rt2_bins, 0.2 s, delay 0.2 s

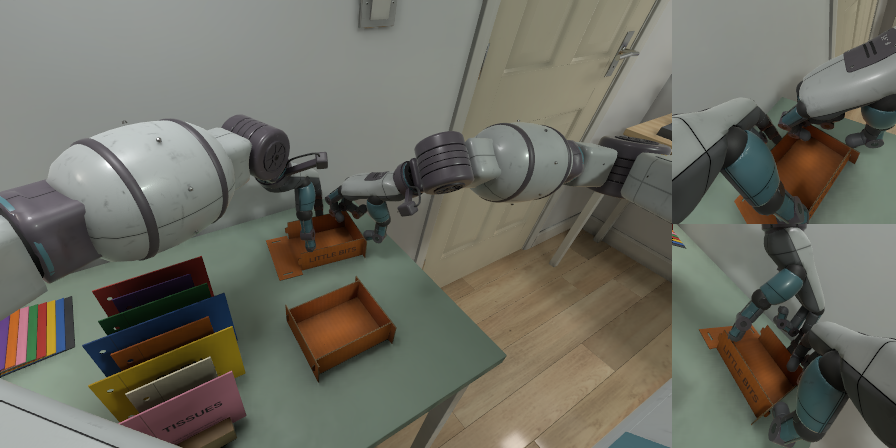R 668 11 48, 13 6 -99, 89 43 14, 33, tips 22 21 137, 24 95 139, 9 54 93. L 705 86 59, -23 -15 -96, -82 56 11, 69, tips 22 7 152, 21 -112 155, 8 -55 88. Camera 202 318 526, 67 -38 -64, -47 -88 4

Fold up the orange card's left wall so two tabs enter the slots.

0 128 128 128 128 128 128 185 127 127 128 128 128 128 128 128 128 129 133 142 128 128 128 110 128 128 128 128 127 128 128 128 129
